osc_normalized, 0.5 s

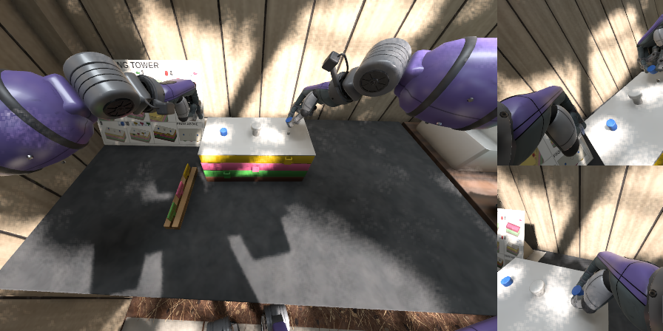R 538 -220 189, 3 51 -86, 96 -25 -11, 7, tips 15 31 124, 16 61 125, 7 44 63, -10 42 56. L 581 36 211, 24 -24 -94, -83 45 -33, 0, tips 21 -44 80, 17 -48 125, 6 -44 74, -10 -40 66. Base. Camera 169 -16 479, 61 -13 -78, -21 -98 0

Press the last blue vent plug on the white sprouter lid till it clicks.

[-0.010, -0.018, -0.054, 0.368, -0.099, 0.038, 1.00, 0.000, 0.000, 0.000, 0.000, 0.000, 0.000, 0.000, 0.000, 0.000, 0.000, 0.000, 0.000, -0.030, -0.185, -0.002, -0.002, -0.001, 0.014, 1.00, 0.000, 0.000, 0.000, 0.000, 0.000, 0.000, 0.000, 0.000, 0.000, 0.000, 0.000, 0.000, 0.000, 0.000, 0.000]
